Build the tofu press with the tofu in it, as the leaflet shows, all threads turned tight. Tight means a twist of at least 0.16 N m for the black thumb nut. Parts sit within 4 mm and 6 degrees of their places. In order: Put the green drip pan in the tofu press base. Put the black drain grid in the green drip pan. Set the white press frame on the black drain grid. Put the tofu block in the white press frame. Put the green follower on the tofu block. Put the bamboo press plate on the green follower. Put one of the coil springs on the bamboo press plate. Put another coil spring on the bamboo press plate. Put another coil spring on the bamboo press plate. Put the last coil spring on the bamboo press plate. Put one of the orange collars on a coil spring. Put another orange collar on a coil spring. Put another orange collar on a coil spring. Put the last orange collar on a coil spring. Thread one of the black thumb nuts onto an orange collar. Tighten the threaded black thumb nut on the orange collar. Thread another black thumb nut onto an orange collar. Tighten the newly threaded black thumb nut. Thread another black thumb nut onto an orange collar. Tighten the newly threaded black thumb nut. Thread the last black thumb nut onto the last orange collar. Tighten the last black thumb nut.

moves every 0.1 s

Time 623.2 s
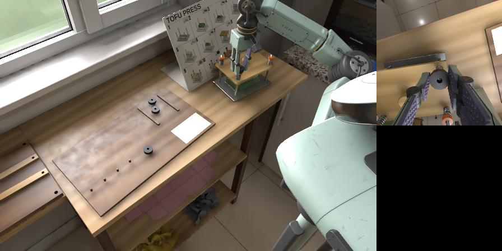C549 R551679473500600500408500461029e625652436

R499500500500527500500
R499500500500539500500
R499500500500547500500
R499500500500550500500
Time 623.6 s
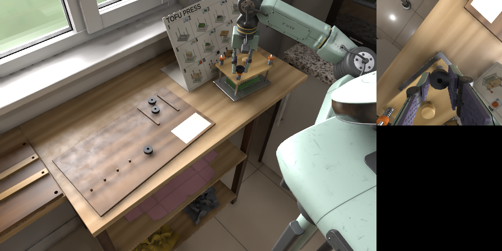C549 R551679473500600500403500522029e626646433

R499500500500551500500e500492495
R499500500500551500500e500501501
R499500500500551500500e500500500
R499500501501551500500e500499500
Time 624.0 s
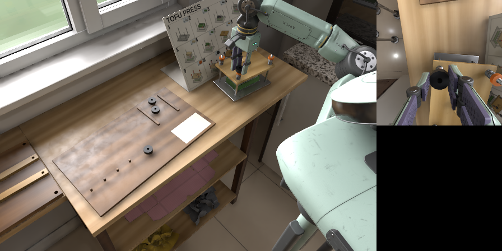C549 R551679473500600500445500584029e626644431

R499500501500551500500e499499500
R499500501500552500500e499502502
R499500501501552500500e499498499
R499500501500551500500e499500500
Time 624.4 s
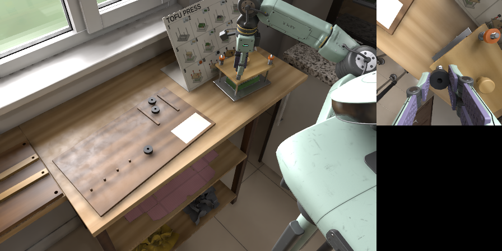C549 R551679473500600500510500600029e626644431

R499500501500552500500e499500501
R499500501500551500500e500501501
R500500501500550500500e499499500
R500500501500550499500e499500500
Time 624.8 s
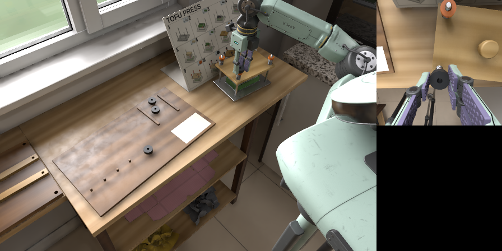C549 R551679473500600500583500556029e626644431

R500500501500552499500e499502502
R500500501500551500500e500500501
R500500501500551499500e499499500
R500500501500550499500e499498499
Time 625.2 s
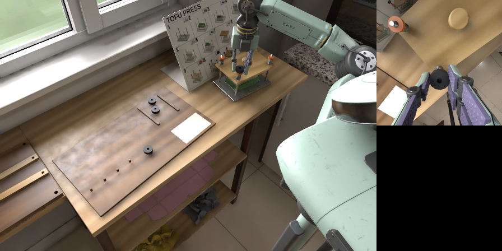C549 R550679473500600500598500482029e626644431

R500500501500551499500e500502501
R500500501500550499500e500499499
R500500501500550500500e500500500
R500500500500551499500e500497498
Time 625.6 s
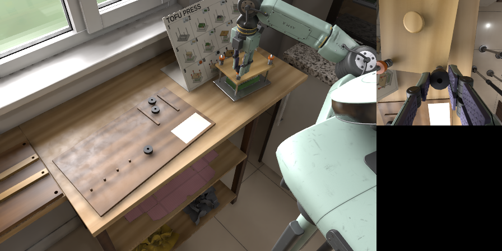C549 R551679473500600500559500419029e626644431

R500500500500500500500e500500500
R500500500
hold
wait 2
R500500500500500500492
